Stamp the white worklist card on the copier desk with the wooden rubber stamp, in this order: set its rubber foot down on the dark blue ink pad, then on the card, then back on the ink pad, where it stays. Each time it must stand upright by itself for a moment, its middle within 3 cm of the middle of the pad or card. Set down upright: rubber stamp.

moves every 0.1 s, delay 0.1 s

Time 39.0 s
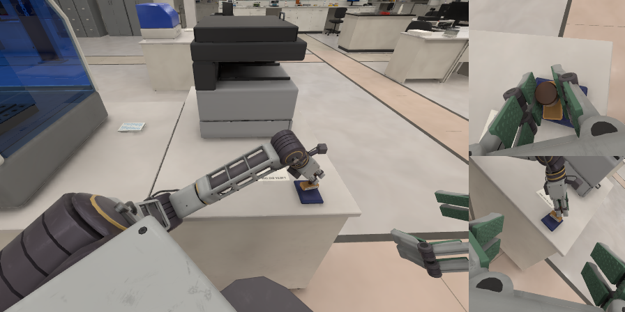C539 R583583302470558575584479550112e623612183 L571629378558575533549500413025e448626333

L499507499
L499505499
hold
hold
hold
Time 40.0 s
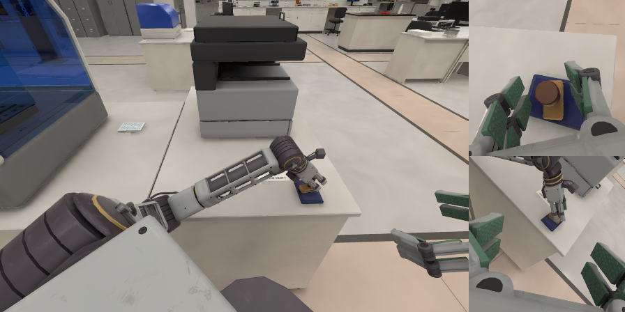C539 R583583302470558575584479550112e623612183 L570633378558575533549500413061e447626332

hold
L497495498500500500530
L494490496
L489482493e496499500
L484473490e494498502
L480465488e492494505
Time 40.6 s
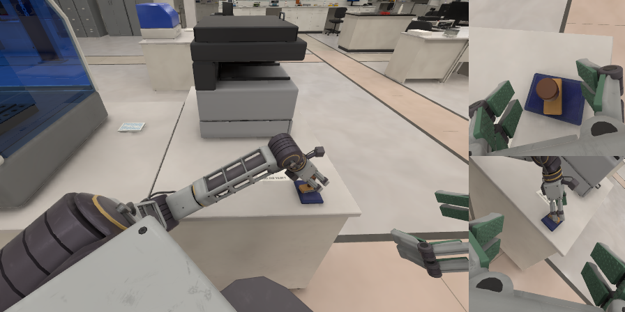C539 R582583302470558575584479550112e623612183 L568629377558575533549500413091e446626332

L477459487e493492508
L478457488
L481461489
L486467491
L490476494
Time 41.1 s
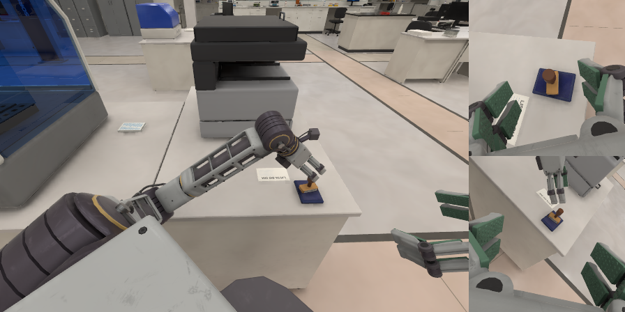C539 R583583302470558575584479550112e623612183 L557609371558574533549500413091e442622335

L494485497
hold
L499497499
hold
hold
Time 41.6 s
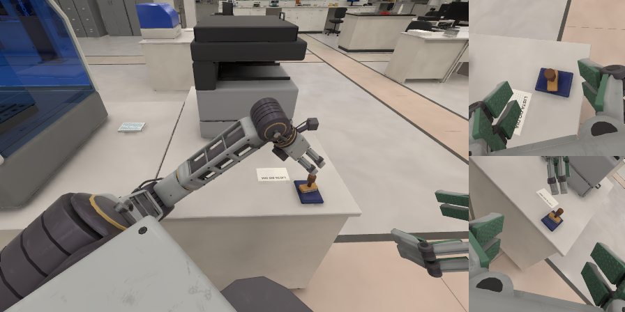C539 R583583302470558575584479550112e623612183 L554602369558575533549500413091e442620337

hold
hold
L500499498
hold
hold
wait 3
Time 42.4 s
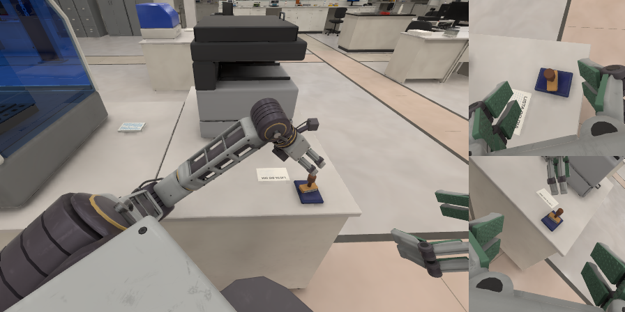C539 R583583302470558575584479550112e623612183 L555602369558575533549500413091e442620337

hold
hold
hold
hold
hold
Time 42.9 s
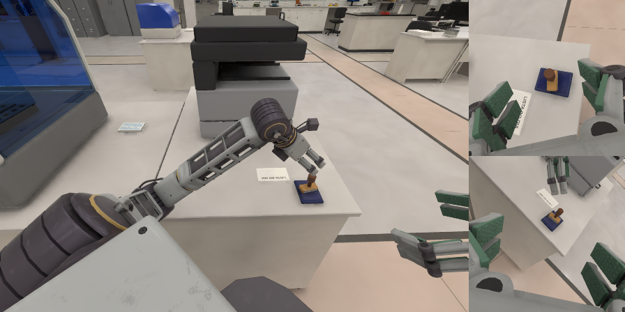C539 R583583302470558575584479550112e623612183 L555602369558575533549500413091e442620337

done
